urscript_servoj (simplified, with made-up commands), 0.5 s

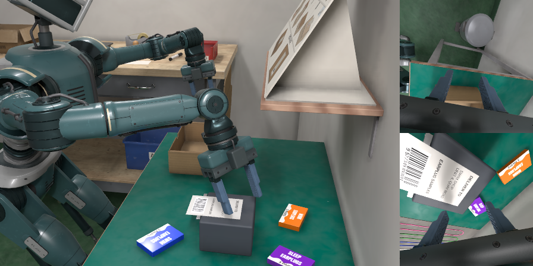R joints 104 49 -101 76 -99 78 -105, 611 -373 113, 34 -16 -92, 71 69 14, 70. L joints 89 58 -72 114 86 -99 -36, 451 250 125, 22 -1 -98, 98 0 22, 50. Torso joints 267. Base. Camera 629 -1094 568, -13 91 -39, 99 14 -1
right: servoj([1.8180, 0.8610, -1.7645, 1.3227, -1.7234, 1.3629, -1.8354])
right: rq_move(93)
left: servoj([1.5480, 1.0087, -1.2532, 1.9854, 1.5012, -1.7195, -0.6237])
left: rq_move(139)
set_torso([0.267])
set_base([0.000, 0.000, 0.0000])

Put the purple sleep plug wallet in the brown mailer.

right: servoj([1.7922, 0.8336, -1.7660, 1.2110, -1.7241, 1.3287, -1.9814])
left: servoj([1.5468, 1.0088, -1.2538, 1.9861, 1.5003, -1.7183, -0.6231])
